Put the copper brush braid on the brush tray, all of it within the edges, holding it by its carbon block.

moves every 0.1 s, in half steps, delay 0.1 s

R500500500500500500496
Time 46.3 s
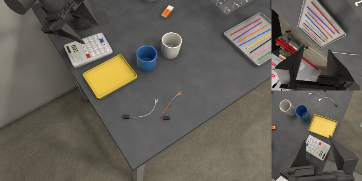C562 R466637365550584479454505412075 L613646405515583446555539574075

R507502493500498500500
R518508482498494502491
R537516464496488504500
R558526449497482506490
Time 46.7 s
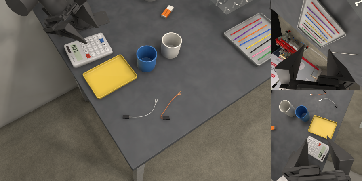C562 R468637364550584479456504410062 L613646405515583445555539574075

R574532433495476507500
R583536422495474509491
R584536414495472509500
R586534410493472511490
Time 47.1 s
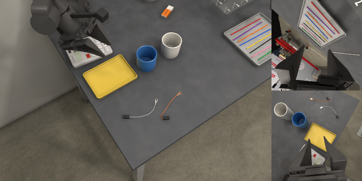C562 R480643352549586484469500405043 L613646405515583445555539574075

R586534410493472509500
R588534410493472509492
R588538412493472509500
R586544414493472511495
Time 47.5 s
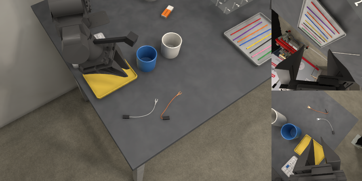C562 R495648337546588488486494401025 L613646405515583445555539574075

R585548422495474509500
R584550430495476509500
R581554440495478507500
R576554449497482506500
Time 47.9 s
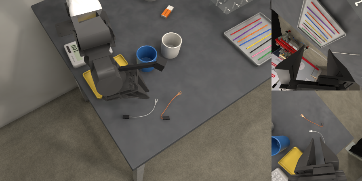C562 R509655324544590492501490400020 L613646405515583445555539574075

R562548458496486504500
R547536470496490504500
R530522481498492502500
R517512488
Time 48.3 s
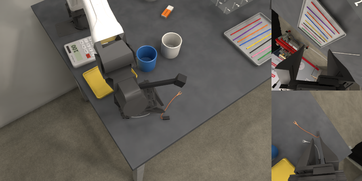C562 R519662318542591494508489401020 L613646405515583445555539574075

hold
hold
hold
R506512499502500500500
R510522499502502498500
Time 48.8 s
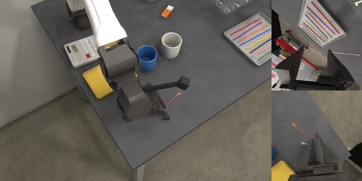C562 R520663316542591494510489401020 L613646405515583445555539574075

R514534497501504494500
R518544496503504492500
R518548498503504494500
R516542499
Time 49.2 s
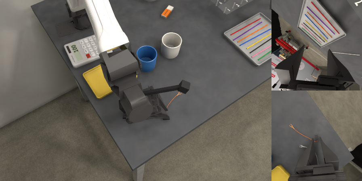C562 R522668316544590494508489401020 L613646405515583446555539574075

R512530501
R510522501
hold
hold
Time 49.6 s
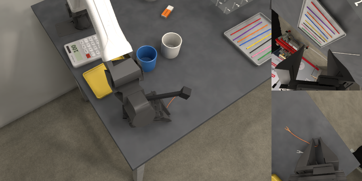C562 R524673315545589494506490401020 L613646405515583446555539574075

R504512504502500500488
hold
hold
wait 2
R504514504502500500497
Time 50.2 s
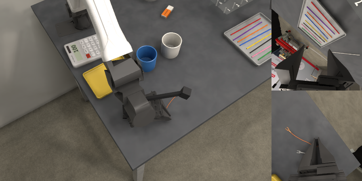C562 R524673315545589494506490401009 L613646405515583445555539574075

hold
hold
R503512506
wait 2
R503500508
R501484510
R497458516
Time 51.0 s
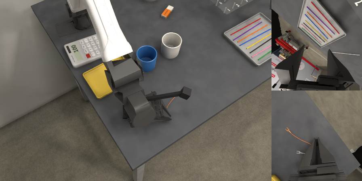C562 R525673315546589493506489401009 L613646405515583445555539574075

R496428518500500500500
R495396516496500498500
R493378513
R486372519496500498500
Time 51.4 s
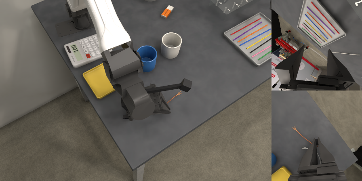C562 R524664318545589495507491401009 L613646405515583445555539574075

R473378531
R450396547498500500500
R427414553496500500500
R407440557
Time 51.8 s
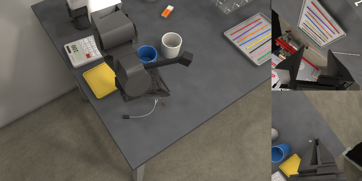C562 R519644323545589493507489401009 L613646405515583446555539574075

R395468562496500498500
R392492570
R396502576498500498500
R409504583
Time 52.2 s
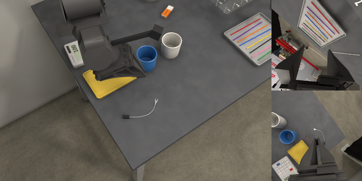C562 R502637332546589490506486401009 L613646405515583445555539574075

R422502588498498498500
R438502588498498500500
R453502583498500500500
R468504567
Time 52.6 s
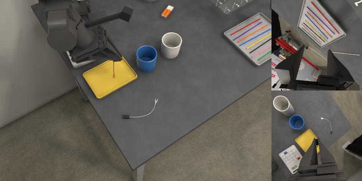C562 R487637346546588489506484401009 L613646405515583445555539574075

R480506548500500498500
R490506527
hold
hold
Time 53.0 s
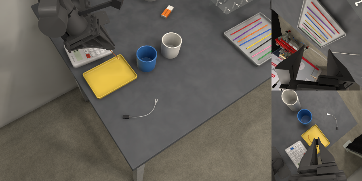C562 R483638354546588488506484402009 L613646405515583445555539574075

hold
hold
hold
hold
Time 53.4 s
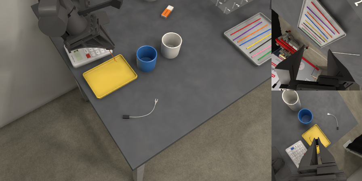C562 R483638355546588488506484402009 L613646405515583445555539574075

hold
hold
hold
hold
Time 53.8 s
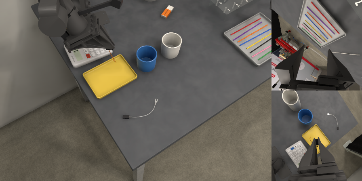C562 R483638355546588488506484402009 L613646405515583445555539574075

hold
R503506510
R505516514
R505536510
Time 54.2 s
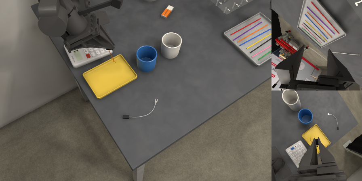C562 R483638355546588488506484402009 L613646405515583445555539574075

R504554500
R488566479
R472570460
R461574447
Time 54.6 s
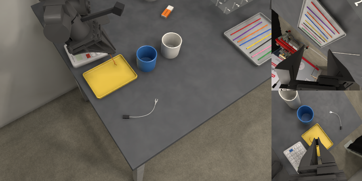C562 R483646355546588488506484402009 L613646405515583445555539574075

R459576448
R464580455
R470580463
R480574474
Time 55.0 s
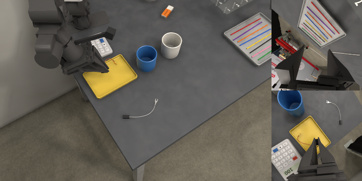C562 R477659346546588488506483402009 L613646405515583445555539574075

R488562483
R497544490
R502530496
R500516498
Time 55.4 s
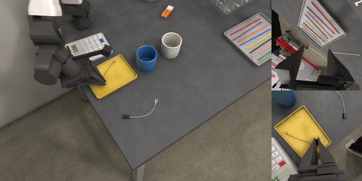C562 R474670342546588488506484402009 L613646405515583445555539574075

hold
hold
R502502502502500498512
R502498502
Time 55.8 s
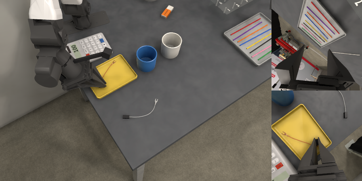C562 R474671342546588488506483402009 L613646405515583445555539574075

R498494504
R493486507500500500504
R485468507
R475448508498500500523
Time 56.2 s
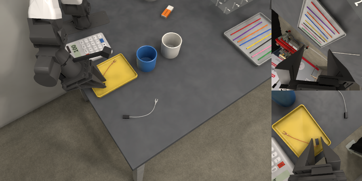C562 R474670343546588489506484401025 L613646405515583445555539574075

R465428515
R458416524500500500521
R459414530
R464420527500498500507
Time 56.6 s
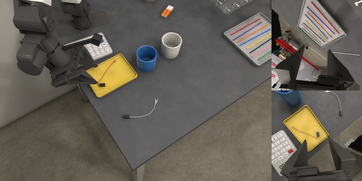C562 R468658346546588488506484401068 L613646405515583445555539574075

R472436523
R479454516
R489472509
hold
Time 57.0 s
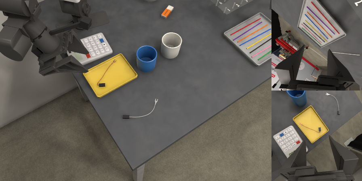C562 R463649349546588489506485401075 L613646405515583445555539574075

hold
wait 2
R498494500
hold
hold
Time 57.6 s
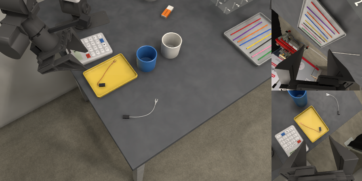C562 R463648350546588489506485401075 L613646405515583446555539574075

R500496498
hold
hold
hold
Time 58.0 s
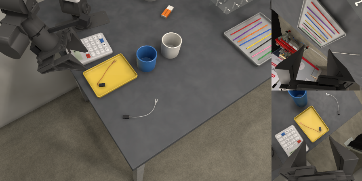C562 R463648350546588489507485401075 L613646405515583445555539574075

hold
hold
hold
hold
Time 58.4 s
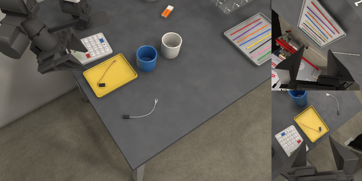C562 R463648350546588489506485401075 L613646405515583445555539574075

done
